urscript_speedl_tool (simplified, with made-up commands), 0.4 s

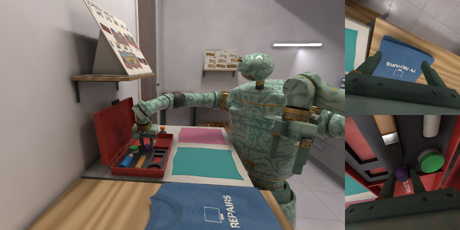R -122 378 884, 3 93 36, -100 0 10, 36. L 316 260 500, -17 98 -11, 11 -9 -99, 96. Base. Camera 427, 0 24 97, 100 -1 0

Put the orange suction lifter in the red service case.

right: speedl(in_tool([-0.019, -0.001, -0.050, 0.00, 0.01, 0.00]), a=5)
right: rq_move(172)
left: speedl(in_tool([0.000, 0.000, 0.000, 0.00, 0.00, 0.00]), a=5)
left: rq_move(33)
set_base([0.000, 0.000, 0.000])
